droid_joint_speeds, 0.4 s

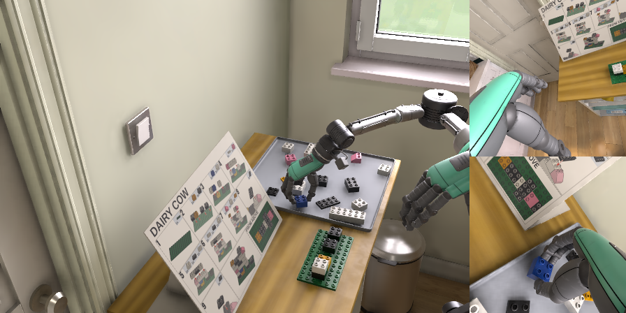R joints -38 91 53 116 74 -57 29, 521 -371 31, 1 0 -100, 100 5 1, 29, tips 15 23 125, 23 67 125, 6 68 125, -10 40 66, -21 39 59. L joints 148 43 -70 116 106 -110 76, 349 95 346, 0 0 -100, -100 0 0, 96, tips 15 12 123, 21 -106 124, 4 -106 125, -13 -107 122, -28 -104 102. Torso joints 160. Base. Camera 691 751 909, 1 -84 -54, -100 2 -5

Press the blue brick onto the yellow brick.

[0.12, 0.31, 0.09, 0.27, -0.12, -0.36, 0.81, 0.87, 0.002, 0.027, -0.004, 0.000, -0.011, -0.002, 0.001, -0.004, -0.002, 0.000, 0.000, -0.006, -0.001, 0.000, -0.008, 0.00, 0.00, 0.00, 0.00, 0.00, 0.00, 0.00, 0.00, 0.000, 0.000, 0.000, 0.000, 0.000, 0.000, 0.000, 0.000, 0.000, 0.000, 0.000, 0.000, 0.000, 0.000, 0.000, -0.001, 0.000, 0.000, 0.000]
